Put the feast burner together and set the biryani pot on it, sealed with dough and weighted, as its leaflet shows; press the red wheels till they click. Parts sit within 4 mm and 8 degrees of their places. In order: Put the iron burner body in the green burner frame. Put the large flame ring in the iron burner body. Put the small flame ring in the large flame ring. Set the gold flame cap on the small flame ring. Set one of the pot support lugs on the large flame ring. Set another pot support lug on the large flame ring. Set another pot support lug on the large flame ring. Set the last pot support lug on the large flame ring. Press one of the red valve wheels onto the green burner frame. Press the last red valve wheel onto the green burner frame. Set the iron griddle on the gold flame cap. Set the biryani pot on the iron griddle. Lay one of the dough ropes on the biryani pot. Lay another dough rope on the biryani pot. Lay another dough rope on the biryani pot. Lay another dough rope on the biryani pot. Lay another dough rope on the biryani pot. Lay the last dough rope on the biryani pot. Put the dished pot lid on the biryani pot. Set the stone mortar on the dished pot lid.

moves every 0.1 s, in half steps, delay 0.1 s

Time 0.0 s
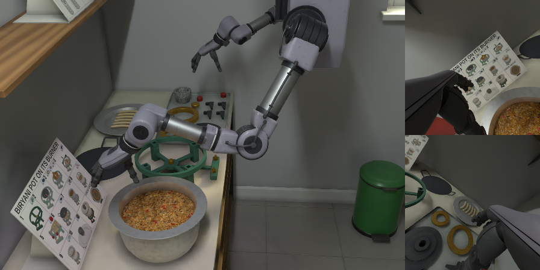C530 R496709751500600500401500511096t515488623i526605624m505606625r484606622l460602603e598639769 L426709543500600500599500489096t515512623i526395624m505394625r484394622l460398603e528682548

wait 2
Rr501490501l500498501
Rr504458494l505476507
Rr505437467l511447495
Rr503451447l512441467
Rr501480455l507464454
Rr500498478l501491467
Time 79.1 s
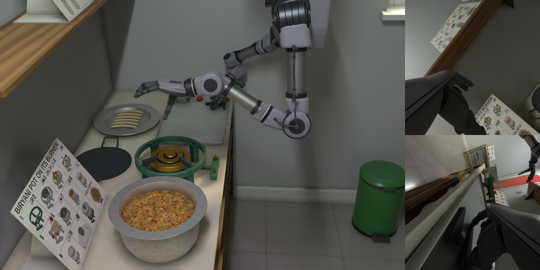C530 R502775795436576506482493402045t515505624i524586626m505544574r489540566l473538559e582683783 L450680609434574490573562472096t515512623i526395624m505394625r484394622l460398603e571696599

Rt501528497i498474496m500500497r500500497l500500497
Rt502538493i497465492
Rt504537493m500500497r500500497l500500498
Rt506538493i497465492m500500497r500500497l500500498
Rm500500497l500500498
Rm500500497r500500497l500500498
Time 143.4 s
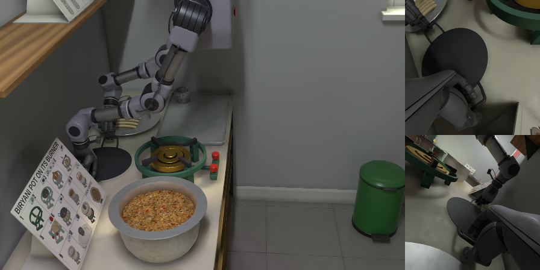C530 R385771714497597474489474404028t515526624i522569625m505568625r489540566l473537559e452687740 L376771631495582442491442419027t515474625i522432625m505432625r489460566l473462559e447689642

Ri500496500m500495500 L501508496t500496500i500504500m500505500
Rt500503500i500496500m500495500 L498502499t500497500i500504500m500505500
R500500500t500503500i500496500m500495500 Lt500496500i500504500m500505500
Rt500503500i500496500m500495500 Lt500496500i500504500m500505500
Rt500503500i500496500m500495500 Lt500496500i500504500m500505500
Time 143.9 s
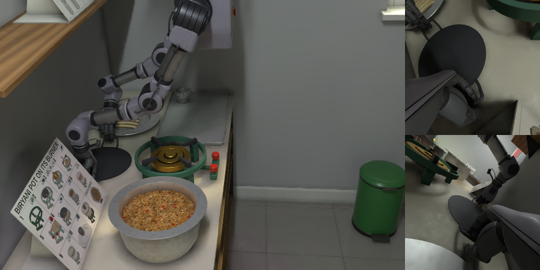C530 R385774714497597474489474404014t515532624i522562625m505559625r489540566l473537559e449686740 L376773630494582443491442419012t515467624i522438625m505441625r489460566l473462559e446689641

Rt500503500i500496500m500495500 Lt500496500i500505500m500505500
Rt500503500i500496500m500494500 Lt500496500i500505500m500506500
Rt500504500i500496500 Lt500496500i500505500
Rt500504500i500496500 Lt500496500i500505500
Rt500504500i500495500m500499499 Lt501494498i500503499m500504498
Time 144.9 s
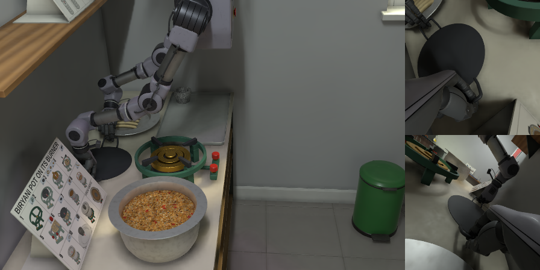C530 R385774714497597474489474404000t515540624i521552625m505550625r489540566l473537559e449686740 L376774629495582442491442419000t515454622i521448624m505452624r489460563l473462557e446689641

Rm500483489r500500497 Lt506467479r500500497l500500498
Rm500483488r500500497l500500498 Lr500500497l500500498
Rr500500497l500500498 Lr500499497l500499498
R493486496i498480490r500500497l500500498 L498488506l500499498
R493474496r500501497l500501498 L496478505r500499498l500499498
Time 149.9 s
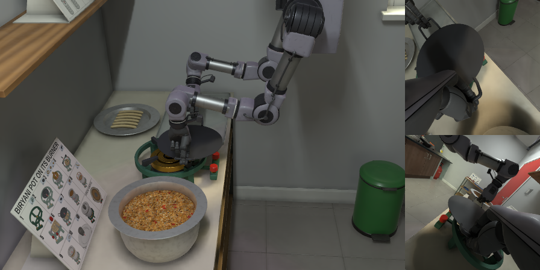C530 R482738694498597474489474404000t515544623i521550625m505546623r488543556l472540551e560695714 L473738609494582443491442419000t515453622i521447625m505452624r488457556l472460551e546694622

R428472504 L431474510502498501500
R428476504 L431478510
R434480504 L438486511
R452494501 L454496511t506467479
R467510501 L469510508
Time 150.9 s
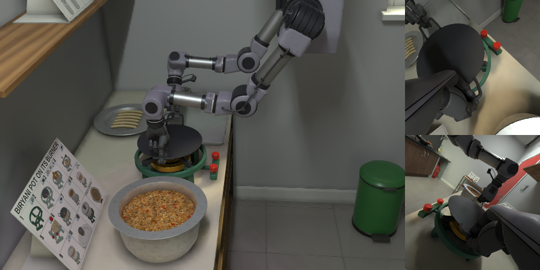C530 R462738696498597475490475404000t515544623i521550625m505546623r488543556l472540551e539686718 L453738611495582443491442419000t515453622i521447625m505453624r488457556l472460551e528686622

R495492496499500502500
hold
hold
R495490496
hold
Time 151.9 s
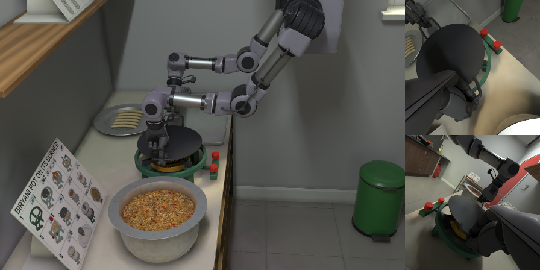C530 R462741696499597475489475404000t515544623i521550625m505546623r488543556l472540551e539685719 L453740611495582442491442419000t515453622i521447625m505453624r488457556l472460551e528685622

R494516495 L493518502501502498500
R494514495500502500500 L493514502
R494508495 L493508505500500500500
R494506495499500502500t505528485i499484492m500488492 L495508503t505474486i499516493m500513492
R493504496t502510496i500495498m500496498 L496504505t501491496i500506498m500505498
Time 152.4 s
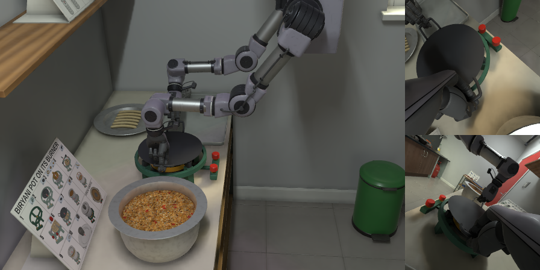C530 R463747695500597474488474404000t515544623i521550625m505546623r488543556l472540551e538685719 L453746610496581442490442419000t515453622i521447625m505453624r488457556l472460551e527685621

R494500498t500499500i500501500m500501500 L496500505t500501500i500499500m500499500
R497500497 L499502504
Rt500498500i500503500m500505500r500499502l500499502 Lt500502500i500498500m500497500r500501502l500501501
R500500500t500494500i501506500m500510501r500498506l501498505 Lt499507501i500495500m500491501r500501505l500501504
R502500501t500490501i501509501m500514502r500497507l501497506 Lt499512502i501492500m500487501r500501505l501502505
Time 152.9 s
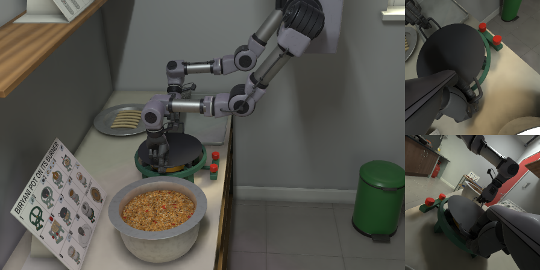C530 R462748695499596474489474404000t515540623i521553625m505550623r488542557l472539552e537684719 L452747611495582442490442419000t516457622i521444625m505450624r488458557l472461552e527685622

Rt500487501i501511501m500514502r500499506l500499505 L500500500t500514502i501489500m500486501r500501506l500502505
Rt500489501i501510500m500511501r500500504l500500504 Lt500512501i501490500m500489500r500501505l500501504
Ri501507500m500507500 Li500495500r500501504l500500503
Rt500498500r500500502 L500500500m500497500
Lr500500501
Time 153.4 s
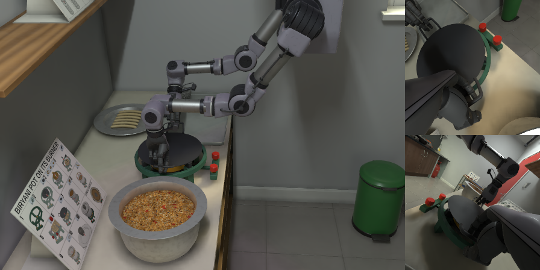C530 R462748695499596474489474404027t515526625i522567625m505567625r489541565l473538559e537684719 L452747611495582442490442419026t515473624i522432625m505433625r489460565l473463558e527685622

Lr500500501
L500498500
R499492502 L500494503
R500484503 L501486508
R502474507 L501478517
R502464510 L502470523
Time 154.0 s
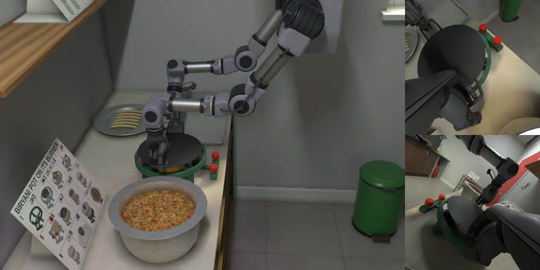C530 R462746695499596474489474404028t515525624i522568626m505568625r489540566l473538559e538685719 L452745612495582442490442419027t515474624i522432625m505432625r489460566l473463559e527685623

R500454513 L502462528
R500450513 L502456528
R501452508 L503454518
R502456501t500499500i500501500m500501500 L502454507t500503500i500498500m500498500
R500462500500502497500t500497500i500503500m500503500 L498456499500496500500t500504500i500497500m500497500
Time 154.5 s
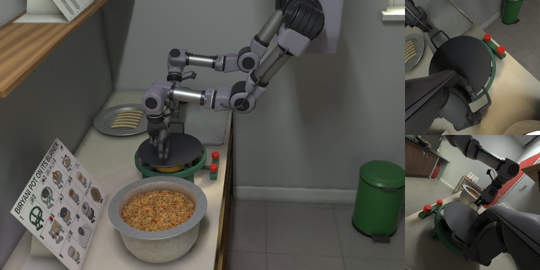C530 R462734698499597474488474404028t515525624i522568626m505568625r489540566l473538559e540686720 L453735618495582443490442419027t515474624i522432625m505432625r489460566l473463559e528684627

R500464500500502494500 L496458499499494502500
R502476501500502494500 L496470499499494502500
R499490502501504496500 L497484500499494502500
L498494499
R500500500 L500498500500498500500
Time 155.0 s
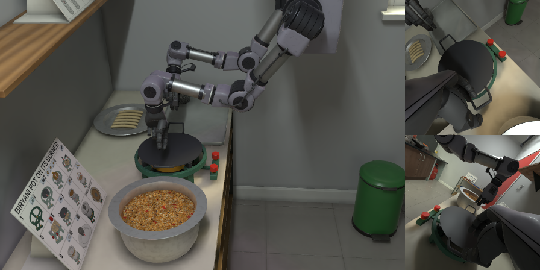C530 R463727698502597474485475404034t515523624i523571626m505571625r489540566l473538559e540686720 L453726618497581442494442419034t514478624i523429625m505429625r489460566l473463559e527683628

hold
hold
hold
B503501506
B509502516
B515503528
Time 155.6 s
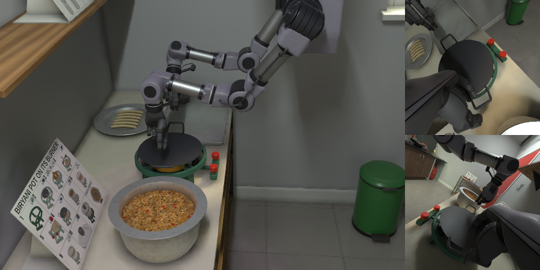C530 R462727698502597474485475404034t515523624i523571626m505571625r489540566l473538559e540686719 L453726617498581442495442419034t514478624i523429625m505429625r489460566l473463559e527683628

B520505538
B524506547
B529508557
B532509564
B536510571
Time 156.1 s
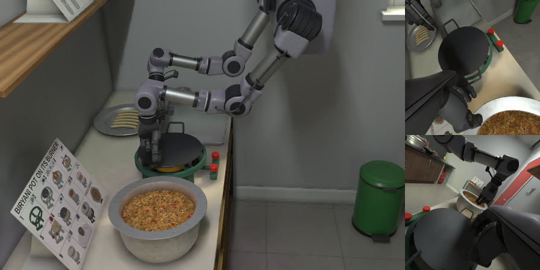C530 R447727676506597475500475403034t515523624i523571626m505571625r489540566l473538559e520686709 L450726595506581442508442419034t514478624i523429625m505429625r489460566l473463559e522683616

B538511575
B539511578
B539511576
B539511577
B538511575
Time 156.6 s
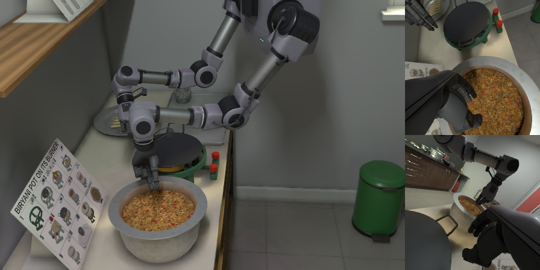C530 R428727630513597478527475407034t515523624i523571626m505571625r489540566l473538559e490686683 L454726553522581447530442424034t514478624i523429625m505429625r489460566l473463559e517683594

B535510570
B532509563
B528508555
B525507548
B519505538
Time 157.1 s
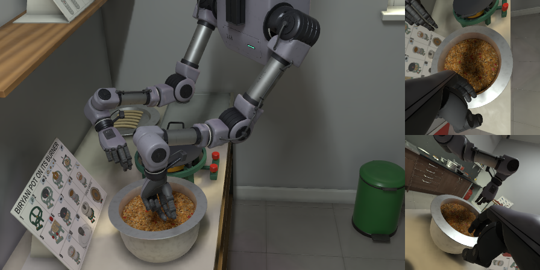C530 R423727586518597482550475417034t515523624i523571626m505571625r489540566l473538559e469686652 L468726518535582454549442435034t514478624i523429625m505429625r489460566l473463559e518683574

B513503527
B508501516
hold
hold
hold
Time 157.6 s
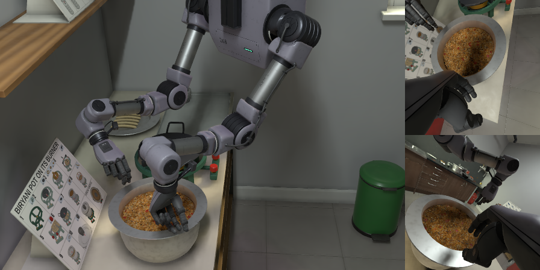C530 R424727570520597483558475422034t515523624i523571626m505571625r489540566l473538559e464686641 L475726506539581457554442440034t514478624i523429625m505429625r489460566l473463559e520683567

hold
hold
hold
hold
R499500504508508494500 L500506497503488500500
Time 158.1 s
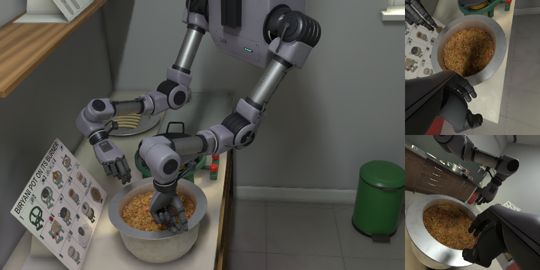C530 R424727571520597483557475422034t515523624i523571626m505571625r489540566l473538559e464686641 L475726507539581457554442439034t514478624i523429625m505429625r489460566l473463559e520683567

R498500509516518485500 L501512496506472500500
R497502510522526480500 L502516491508458499500
R496502515528534474500 L503518490510450501500
R496502517532538469500 L505518491514444499500
R495504522536540467500 L509518492518438497500
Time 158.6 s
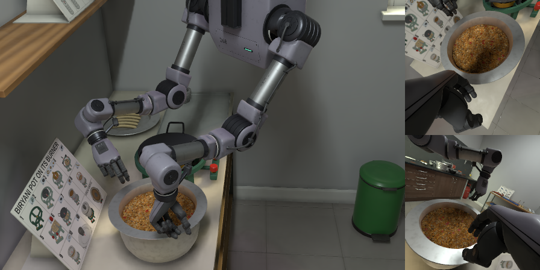C530 R424727574535594495534483407034t515523624i523571626m505571625r489540566l473538559e463686642 L476730506551583479572445457034t514478624i523429625m505429625r489460566l473463559e520682561

R493504520536540467500 L511514493520438498500
R494504519536540467500 L514514496521440497500
R496506520534542466500 L514514499524442494500
R495508522534542466500 L514512499526440494500
R493508520533540468500 L514512502528442492500
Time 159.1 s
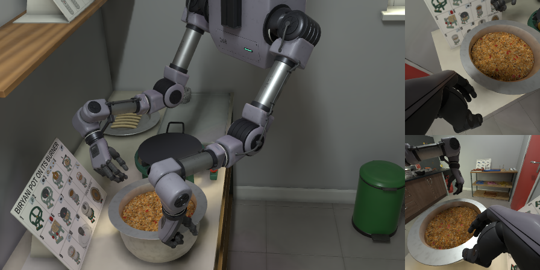C530 R424728580563577505494511401034t515523624i523571626m505571625r489540566l473538559e460686645 L479734507554580527584446492034t515478624i523429625m505429625r489460566l473463559e525680551

R493508520534542466500 L517514504529444491500
R495508522535542464500 L516512506530442489500
R495510522533542465500 L516512506529444488500
R495512522530542465500 L516512506527444486500
R495512522530542465500 L518510507529444485500
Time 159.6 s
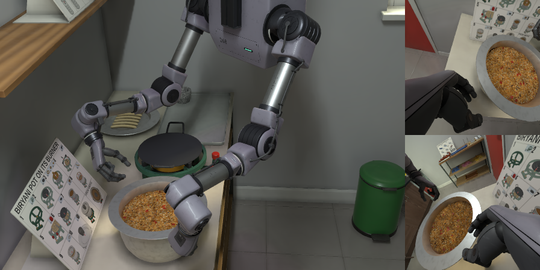C530 R423729585585552496468547418034t515523624i523571626m505571625r489540566l473538559e458687650 L483737509534561571574436520034t515478624i523429625m505429625r489460566l473463559e532679543

R496514520530542465500 L518510507529444485500
R494514519530544465500 L515512507529446485500
R496516520530544465500 L512512508530446481500
R497518519528544466500 L511512509529446478500
R500520516527544465500 L508512509528448476500
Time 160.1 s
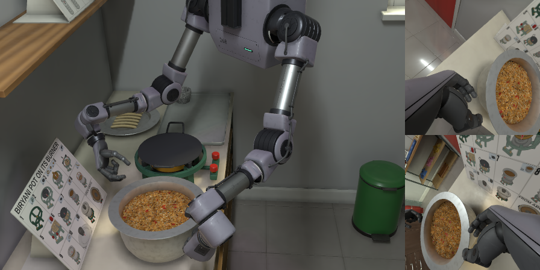C530 R422733590591524466462581455034t515523624i523571626m505571625r489540566l473538559e458689659 L485739513493533594544416532034t515478624i523429625m505429625r489460566l473463559e545683541

R500522516527546465500 L509512508528448476500
R502524513528546466500 L504512508529448475500
R506526508528544466500 L502514510529450475500
R509528502527542468500 L501512508529452475500
R511526499525538471500 L501512508528456476500
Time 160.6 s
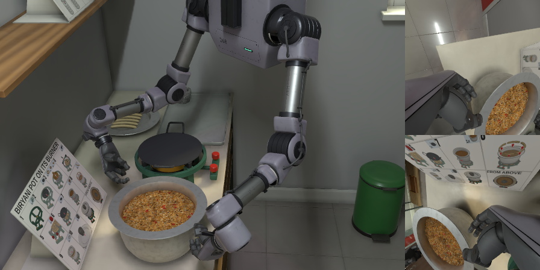C530 R422738592577510437478597488034t515523624i523571626m505571625r489540566l473538559e462692665 L485741515458515589512403522034t515478624i523429625m505429625r489460566l473463559e553686543

R511522496521530476500 L499510507521464481500
R508516496517522483500 L500506506514474486500
R504510498511514491500 L499504502509486492500
R503504497504508495500 L500502500505494497500
hold
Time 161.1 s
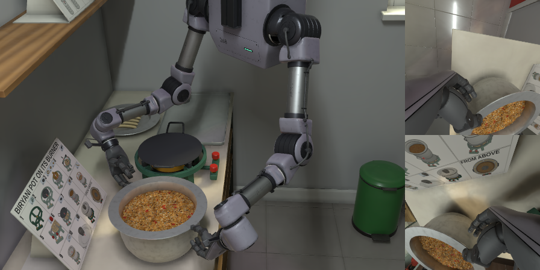C530 R424743591563509423494600507034t515523624i523571626m505571625r489540566l473538559e466694666 L484743516438509578495400507034t515478624i523429625m505429625r489460566l473463559e559688546

R500500500
hold
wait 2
R512500486 L488500514
R523500473 L480500527
R529500469 L477500530
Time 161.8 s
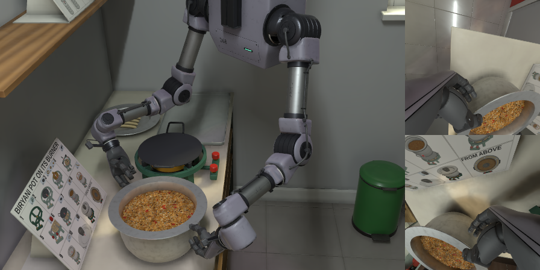C530 R426743588562508422495600507034t515523624i523571626m505571625r489540566l473538559e467694665 L483743518438509578495400507034t515478624i523429625m505429625r489460566l473463559e559689547

R526500472t500502500i500497500m500498500 L480500527t500498500i500501500m500501500
R517500480t500506500i499494500m500495500 L483500520t500494500i500504500m500504500
R509500487i499494500m500495500 L488500514m500504500
Rt500505500i499494500m500495500 Lt500495500i500504500m500504500
R503500497t500504500i499494500m500495500 L499500502t500496500i500504500m500504500
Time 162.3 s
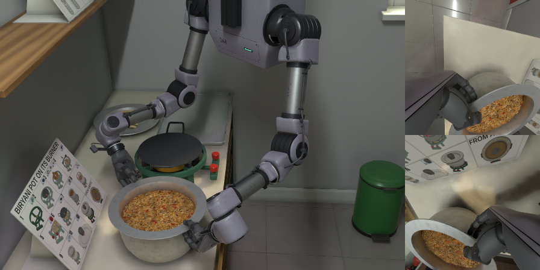C530 R431743583562509422495600507022t515528624i522564626m505566625r489540566l473538559e472695661 L478743524438509578495400507024t515472624i522433625m505433625r489460566l473463559e557691552

Rt500504500i499493500m500495500 Lt500496500i500504500m500504500
Rt500504500i499493499m500495500 Lt500496500i500504500m500504500
Rt500504500i499493499m500495500 Lt500496500i500504500m500505500
Rt500504500i499494500m500495500 Lt500496500i500504500m500505500
Rt500504500i500495500m500495500 Lt500496500i500504500m500505500
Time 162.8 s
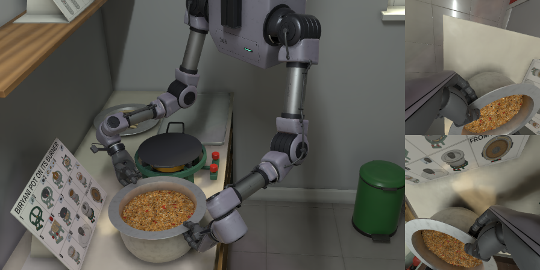C530 R431743583562509422495600507008t515534624i521555625m505558625r489540566l473538559e472695661 L478743524438509578495400507013t515467624i522439625m505439625r489460566l473463559e557691552

Rt500505500i500501500m500495500 Lt500496500i500504500m500505500
Rt500505500i500501499m500495500 Lt500496500i500504500m500505500
Rt500505500m500499500 Lt500496500i500505500m500505500
Rt501508497i499493498m500495497r500500499 Lt500496500i500505500m500501500
Rt503524489i499484494m500487492r500500497l500500498 Lt501500500i500505500
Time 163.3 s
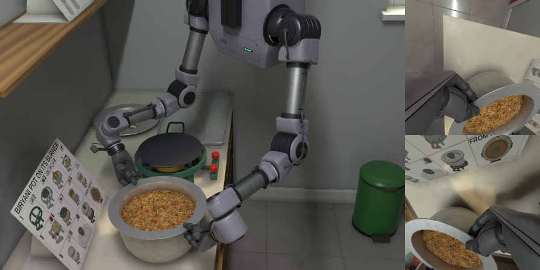C530 R431743583562509422495600507002t515539625i521556625m505555626r489540566l473538559e472695661 L478743524438509578495400507002t515462625i521445626m505445626r489460566l473463559e557691552

Rt505537478i498477490m500480487 Lt502484494i499507497m500509496r500500499l500500499
Rt506539476i498477489m500479487r500500497l500500497 Lt504469485i499515493m500517491r500500497l500500498
Ri498476488m500479487r500500497 Lt506459474i498521488m500522486l500500497
Rl500500498 Lt507460476r500500497
Rr500500497l500500498 Li498521489r500500497l500500498
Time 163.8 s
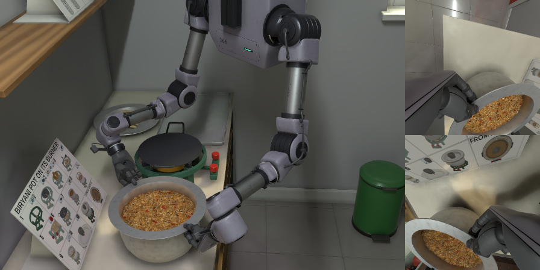C530 R431743582562509422494600507000t515541624i521553626m505553625r489541561l473538556e472695661 L478743524438509578495400507000t514459624i521446625m505446625r489460563l473462557e557691552

Rl500500498 Ll500500498
R499498502r500501497l500501498 L501498498r500500497l500500498
R497490497 L500490497
R495478496r500501498l500501498 L498478496r500499497l500499498
R497460500 L498460499
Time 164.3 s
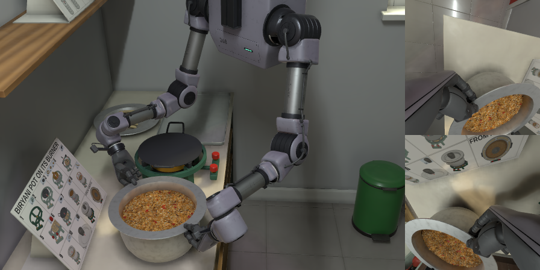C530 R431742583562509422495600508000t515544623i521556626m505556626r488542557l473539553e472695661 L478742524438509578494400507000t515456623i521443626m505443626r488459559l473462554e558692552

R499440504 L500442503
R506422515m500473484r500501499l500501499 L504424517t506468479i498528487m500528484r500499498l500499499
R511404530 L510404532502500501500
R517402545 L517402545
R518408550 L518410550r500499500l500499499
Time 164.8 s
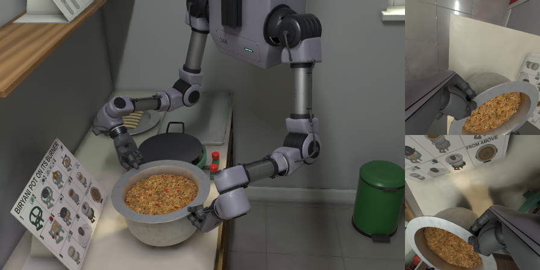C530 R435724591562510422494599508000t515548621i522560628m505560628r488543556l472540551e476697671 L483724531437510577493401508000t514451621i522439627m505440627r488458556l472461552e570693555

R520412551 L520414551502500504500
R521412549 L521414549
R518416547 L520416548
R515418544 L517418545
R511434533 L510434535
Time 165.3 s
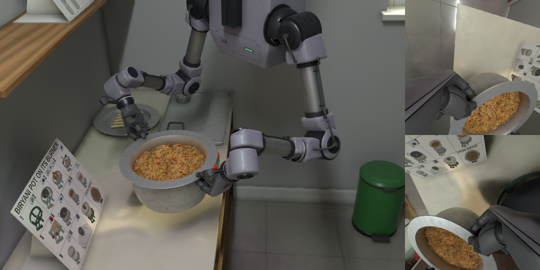C530 R441705604562510422494599508000t515548621i522561628m505560628r488543556l472540551e475695689 L489705545437510577493401508000t514451621i522439627m505440627r488457556l472460551e582692557

R507452522 L506454521
R504470508 L502468510
R499482502
L494488498
hold
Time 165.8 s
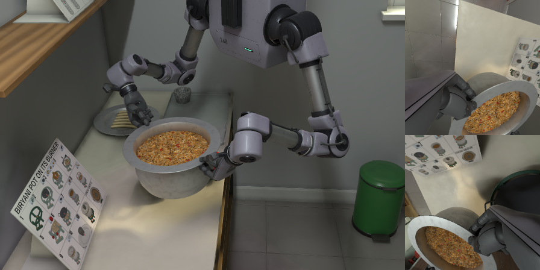C530 R443698609562510422494600508000t515549621i522561628m505560628r488543556l472540551e470690703 L491698550437510577494400507000t514451621i522439627m505440627r488457556l472460551e588690556

hold
hold
B499499499
L495492496 B496494495
B489484487
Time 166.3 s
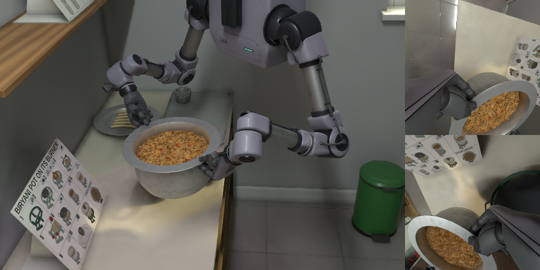C530 R443698609562509422494600507000t515549621i522561628m505560628r488543556l472540551e470690703 L491698550438510578494400507000t514451621i522439627m505440627r488457556l472460551e588690556

B480473477
B473464469
B467457463
B464453460
B463451459
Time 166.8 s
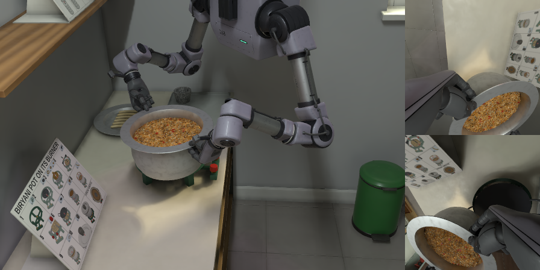C530 R440698647552509415495600508000t515549621i522561628m505560628r488543556l472540551e478690737 L480698582448509585495400508000t514451621i522439627m505440628r488457556l472460551e578690576

B464452459
B468457463
B473464469
B480473477
B487483485
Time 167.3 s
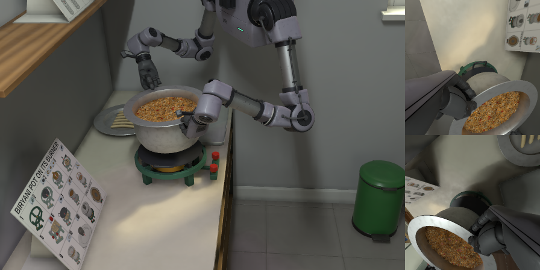C530 R442698688541510409496600509000t515549621i522561628m505560628r488543556l472540551e492690771 L474698618459509591496400508000t514451621i522439627m505440628r488457556l472460551e569690599

hold
hold
hold
hold
hold
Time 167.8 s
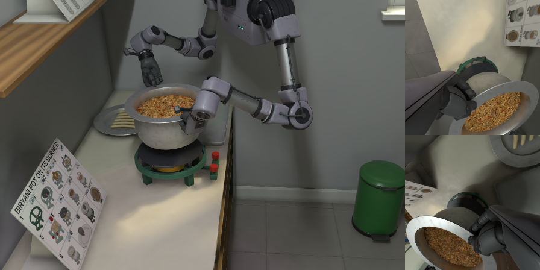C530 R443698689540509409496600508000t515549621i522561628m505560628r488543556l472540551e493690773 L474698619460510591496400509000t514451621i522439627m505439628r488457556l472460551e569690600

hold
hold
hold
hold
R496492499500500500500 L494494498500500500500
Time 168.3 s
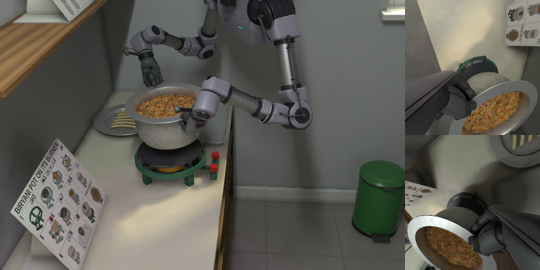C530 R443698689540509409496600509000t515549621i522561628m505560628r488543556l472540551e493690773 L474698620460509591496400509000t514451621i522439627m505439628r488457556l472460551e569690601

R494514498 L494514498
R491538498 L493536496
R493546496 L493546496
R494534498 L493536496
R493516499t506529481 L493516496
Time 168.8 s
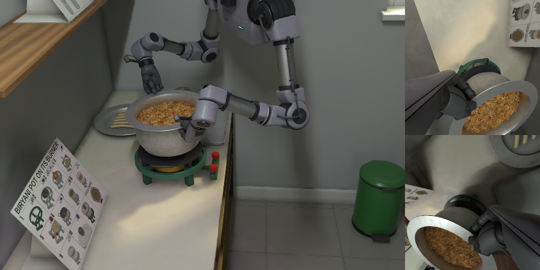C530 R442707689540510409496600509000t515549621i522561628m505560628r488543556l472540551e496693769 L473707619460510591496400509000t514451621i522439627m505439628r488457556l472460551e568693606

L494502498
R494492498 L497494497
hold
hold
hold
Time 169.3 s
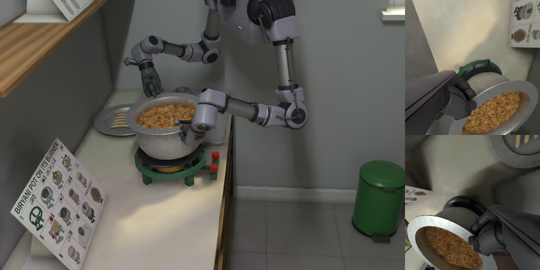C530 R442709689540510409496599509000t515549621i522561628m505560628r488543556l472540551e497693767 L473709619460510591496401509000t514451621i522439627m505439628r488457556l472460551e567694608

hold
R496494499 L497494497
R497498497 L497496497
R498500499 L498500496
R497500497 L497500495
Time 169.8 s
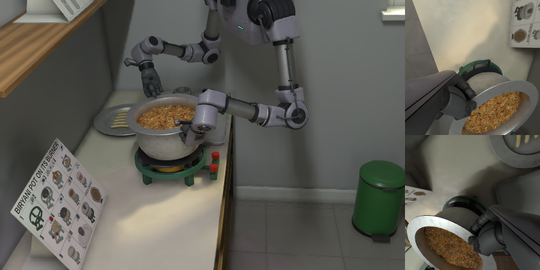C530 R442710689540510409496599509000t515549621i522561628m505560628r488543556l472540551e498694767 L473710619460510591496401509000t514451621i522439627m505439628r488457556l472460551e568694608

R496500499 L497500497
R496498499 L495498496
R496498499 L495500496
R495510496t504523486i498475490m500478489 L496510499t505476486i498523491m500523489
R497512497t501508496i499491498m500492497 L496512499t502491496i499508498m500508497
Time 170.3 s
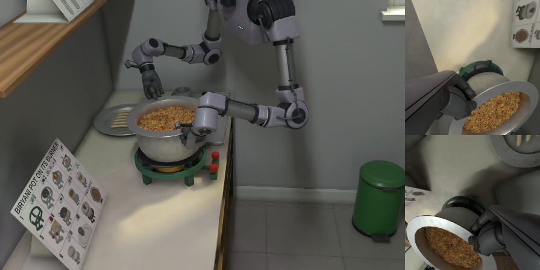C530 R442712689540510409496599509000t515549621i522561628m505560628r488543556l472540551e499694766 L473712619460510591496401509000t514451621i522439627m505440628r488457556l472460551e568694609

R498508499t501500500i500501500m500499500 L498508499t501500500i500499500m500501500
R500510500t501500500m500501500 L500510500t500499499i500498500m500499500
R502512501i500502500m500501500 L502512501t500499499i500498500m500499500
R503512503t501501499i500502500m500501500 Lt501499499i500498500m500498500
Rt501500499i500504500m500503500 Lt501499499i500496500m500496500
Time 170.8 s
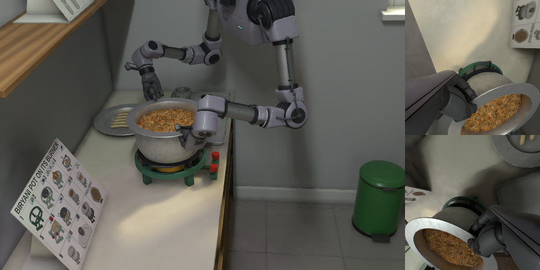C530 R442714688540509409496600508004t514543622i522562628m505562628r488543556l472540551e500694765 L473714619460509591497400509004t513457623i522437627m505438628r488457556l472460551e568694610

Rt501495500i501506499m500505499r500499503l500499502 Lt502506500i500496499m500495499r500501503l500501502
Rt501487501i501505498m500506498r500498506l500498505 Lt502513501i500496499m500495498r500502506l501502505
Rt501481501i501505498m500507498r500498507l501498505 Lt502520501i501495499m500494498r500503507l501502506
Rt501483501i501505499m500507499r500499505l500499505 Lt501516501i501494499m500494499r500501505l500501505
Rt500492501m500504500r500499504l500500504 L503502500t500508501i500496500m500496500r500500504l500500503
